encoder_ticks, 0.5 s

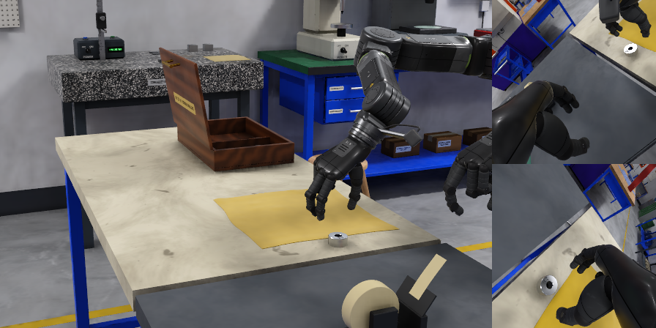R joints 99 5 -106 73 63 -66 65, 593 32 71, 1 -16 -99, 98 17 -1, 66, tips 15 6 124, 24 87 125, 6 87 125, -10 40 66, -22 39 60. L joints 48 54 -27 122 56 -92 33, 458 268 140, 0 -1 -100, -99 17 0, 50, tips 15 -14 124, 23 -80 126, 6 -79 125, -10 -40 66, -21 -39 60. Torso joints 286. Base. Camera 1220 1150 535, -35 -89 -28, -93 37 0
3169,2106,840,2879,2761,1292,2789,66,15,6,124,24,87,125,6,87,125,-10,40,66,-22,39,60,2589,2665,1745,3433,2688,1000,2428,50,15,-14,124,23,-80,126,6,-79,125,-10,-40,66,-21,-39,60,286,0,0,2048

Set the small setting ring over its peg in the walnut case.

3156,2064,829,2851,2742,1272,2836,67,15,5,124,24,87,125,6,88,125,-10,41,66,-21,39,59,2595,2672,1737,3434,2689,1003,2433,50,15,-14,124,23,-80,126,6,-79,126,-9,-40,66,-21,-39,60,286,0,0,2048
